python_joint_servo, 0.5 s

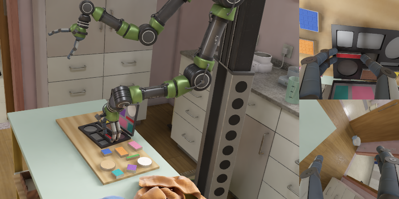R joints 0 31 87 9 -106 13, 756 -208 341, 77 -1 -64, 62 -23 75, 126, tips 0 -75 146, 12 74 147, -12 74 147. L joints 6 6 77 40 -70 101, 528 203 40, 2 0 -100, 47 -88 1, 56, tips 0 37 145, 12 -36 146, -12 -36 146. Torso joints 802. Camera 681 1605 871, -21 -89 -41, -98 19 9
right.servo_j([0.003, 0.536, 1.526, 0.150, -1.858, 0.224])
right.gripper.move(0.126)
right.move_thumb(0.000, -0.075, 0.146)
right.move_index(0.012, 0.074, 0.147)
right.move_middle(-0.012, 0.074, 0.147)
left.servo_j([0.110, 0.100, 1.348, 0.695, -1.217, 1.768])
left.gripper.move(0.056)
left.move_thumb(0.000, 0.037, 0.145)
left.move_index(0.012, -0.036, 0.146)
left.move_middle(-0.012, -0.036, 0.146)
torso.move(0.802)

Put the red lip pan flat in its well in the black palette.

left.servo_j([0.111, 0.098, 1.352, 0.696, -1.220, 1.768])
left.gripper.move(0.064)
left.move_thumb(0.000, 0.041, 0.145)
left.move_index(0.012, -0.040, 0.147)
left.move_middle(-0.012, -0.041, 0.146)
